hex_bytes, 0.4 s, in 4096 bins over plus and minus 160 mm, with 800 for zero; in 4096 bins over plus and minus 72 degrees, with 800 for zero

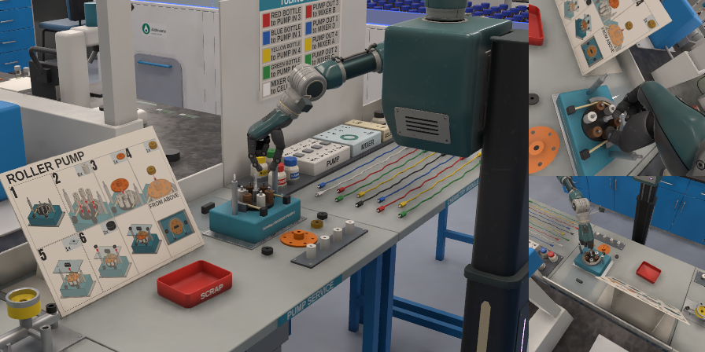R 0 608 1786, 2 100 1, -100 2 -7, 7, tips 16 31 123, 16 61 124, 6 44 73, -10 40 65, -21 39 58. Base. Camera 768, 0 33 94, 100 0 0

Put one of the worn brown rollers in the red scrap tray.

66F95394D7FB801654DCD800800800800800800800800800800800800800800800800800800
